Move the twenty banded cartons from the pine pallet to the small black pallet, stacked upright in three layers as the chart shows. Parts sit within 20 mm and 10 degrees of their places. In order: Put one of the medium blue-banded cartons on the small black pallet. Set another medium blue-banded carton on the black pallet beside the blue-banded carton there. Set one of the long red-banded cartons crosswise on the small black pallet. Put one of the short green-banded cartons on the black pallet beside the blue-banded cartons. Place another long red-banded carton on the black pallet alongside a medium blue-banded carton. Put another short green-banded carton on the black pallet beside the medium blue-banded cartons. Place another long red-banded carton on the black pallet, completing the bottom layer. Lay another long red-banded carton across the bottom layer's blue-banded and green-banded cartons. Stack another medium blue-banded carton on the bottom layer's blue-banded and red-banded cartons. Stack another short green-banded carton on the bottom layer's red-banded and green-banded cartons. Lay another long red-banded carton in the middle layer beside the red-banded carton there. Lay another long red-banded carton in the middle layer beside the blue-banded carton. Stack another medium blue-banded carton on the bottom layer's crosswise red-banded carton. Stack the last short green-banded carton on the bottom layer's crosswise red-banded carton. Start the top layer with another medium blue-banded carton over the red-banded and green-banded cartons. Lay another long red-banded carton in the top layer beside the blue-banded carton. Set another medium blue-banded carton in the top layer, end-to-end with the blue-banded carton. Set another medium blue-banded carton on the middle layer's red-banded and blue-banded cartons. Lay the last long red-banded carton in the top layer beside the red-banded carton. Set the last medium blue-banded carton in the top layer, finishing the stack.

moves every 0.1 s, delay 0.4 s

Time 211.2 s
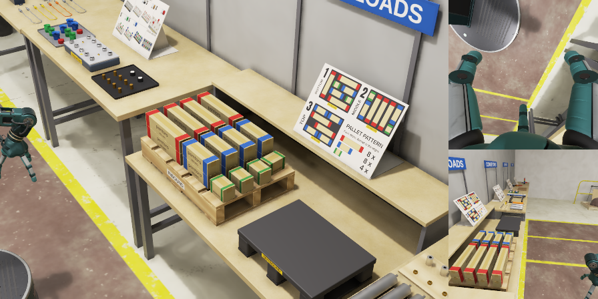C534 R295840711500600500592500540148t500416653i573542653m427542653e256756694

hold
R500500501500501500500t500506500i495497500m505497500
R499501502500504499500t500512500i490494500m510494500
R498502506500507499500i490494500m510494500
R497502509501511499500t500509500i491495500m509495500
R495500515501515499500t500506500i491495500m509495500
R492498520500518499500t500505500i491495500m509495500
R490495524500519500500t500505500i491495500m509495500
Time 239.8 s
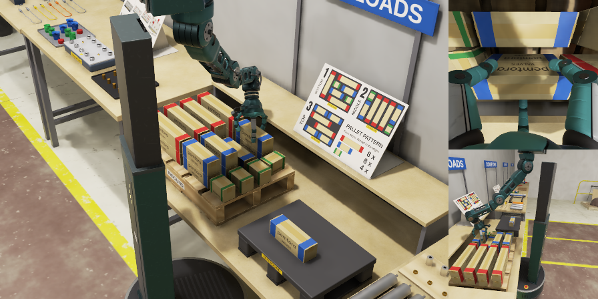C534 R527825760500600500489500599099t500442652i550529652m450529653e501737723

Rt500512500i489494500m510494500
Rt500512500i489494500m510494500
Rt500511500i490494500m510494500
Rt500512500i490494500m499500500
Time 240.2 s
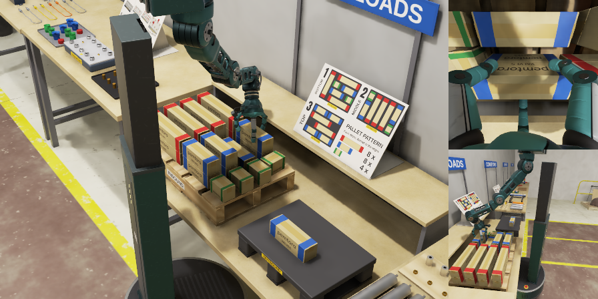C534 R527825759500600500489500599096t500444652i549528652m451528653e501737723

Rt500503499i496498499m506497499
Rt500508498i488493497m515491497
Rt500513496i482490494m525485494
Rt500514496i481489493m526485493
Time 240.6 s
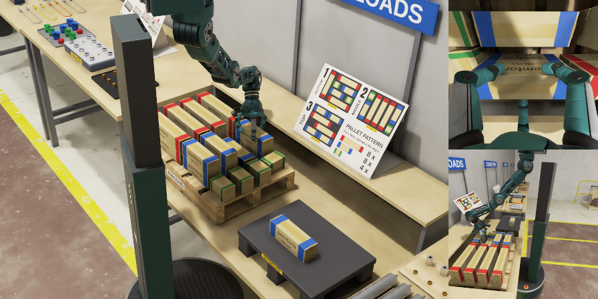C534 R527825759500600500489500599075t500456653i538522653m458524653e501737723

hold
R500495500i485491495
R500490500
R501480501496500501500
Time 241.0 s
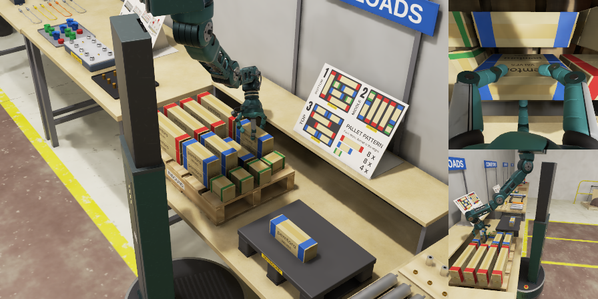C534 R527825759500600500489500599067t500462652i532519651m457525653e501737723

R501474502493500503500
R502471505491500503500
R505475505492500504500
R517474509497500504500
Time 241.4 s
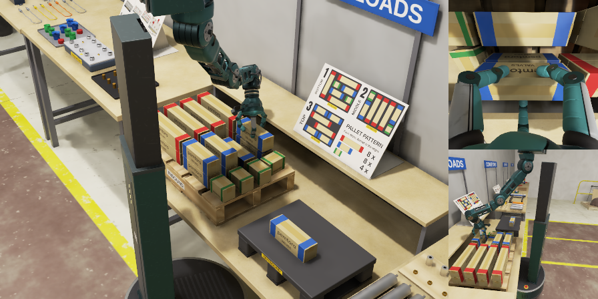C534 R527823759500600500489500599064t500464651i530517651m456525653e500739722

R531472511503499503500
R542470508505498501500
R546473500504499499500
R546480486501500499500
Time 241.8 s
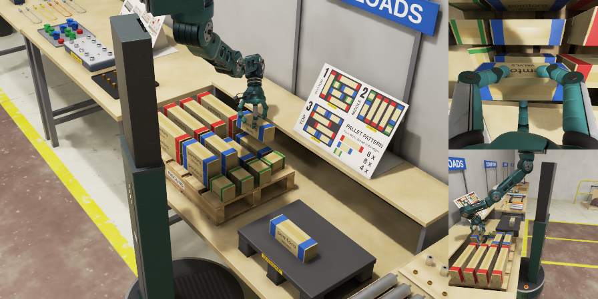C534 R529812761495599489489511599064t500464651i530517651m456525653e503730729

R543489472499501501500
R538497462498502503500
R536501457497502503500
R535502455
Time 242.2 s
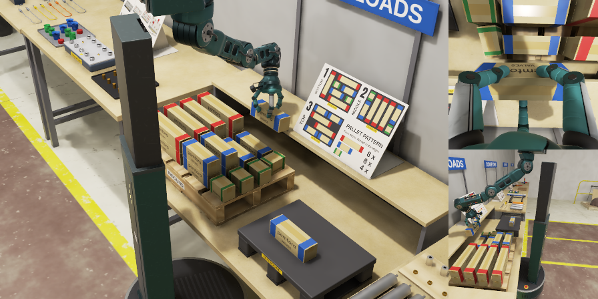C534 R546801763493600494487505599064t500464651i530517651m456525653e513723731

R533501455500500500500
R531501454502500498500
R530499453503500496500
R529498452504500494500
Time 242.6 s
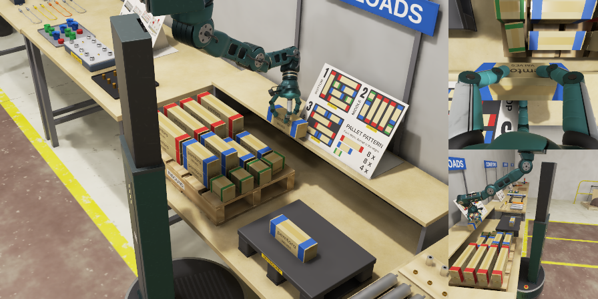C534 R561800747489599491489508599064t500464651i530517651m456525653e523723724

R527497451504500493500
R525496449504501494500
R522496449503500496500
R521497448502500497500
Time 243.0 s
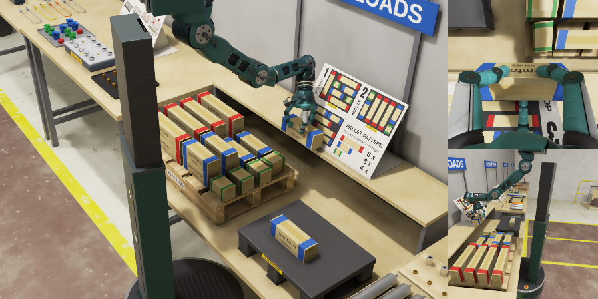C534 R575800728492600494489505599064t500464651i530517651m456525653e526732710

R519498448
R518498447
R515499447
R513499446
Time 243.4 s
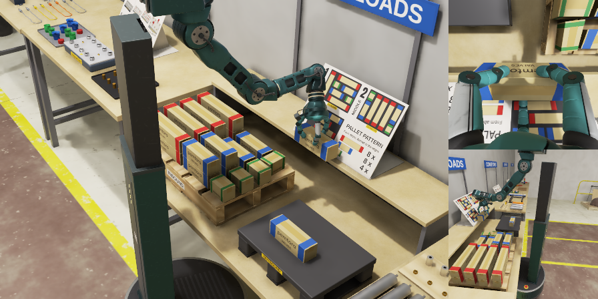C534 R585799707499600500489500599064t500464651i530517651m456525653e524741696

R511499445
R508499444
R505498444500501499500
R503498445
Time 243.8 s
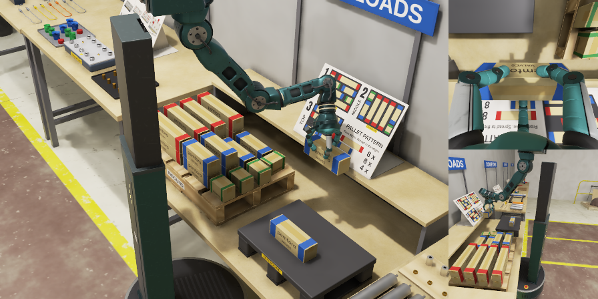C534 R592799684499600500490500599064t500464651i530517651m456525653e526742686

R501498445
R499498445499500500500
R498497444
R497496444
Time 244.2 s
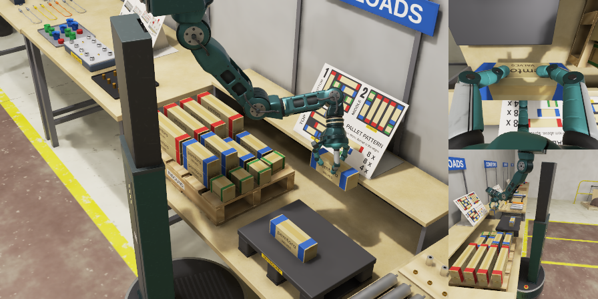C534 R595799661500600501490499600064t500464651i530517651m456525653e527743675

R495495444
R494495446
R494495449
R495495456500499499500
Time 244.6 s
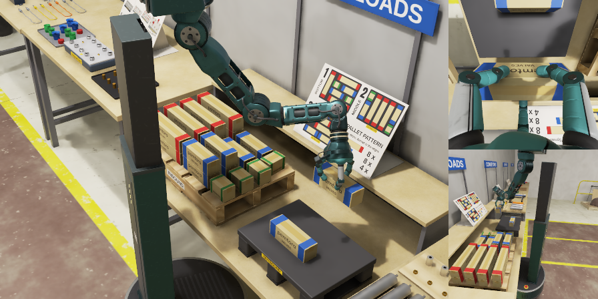C534 R594798638500600500490500600064t500464651i530517651m456525653e527743665

R495496464
R497497474500500498500
R498497483500500498500
R499498492
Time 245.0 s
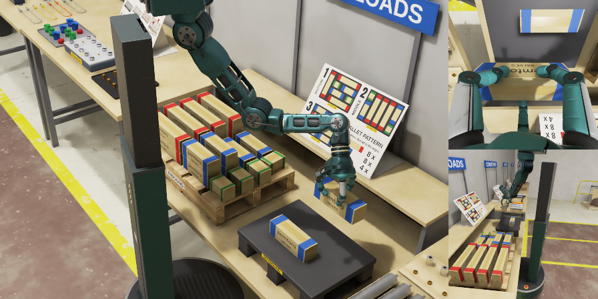C534 R592797616500600500490500600064t500464651i530517651m456525653e527741655

hold
hold
hold
R499501501
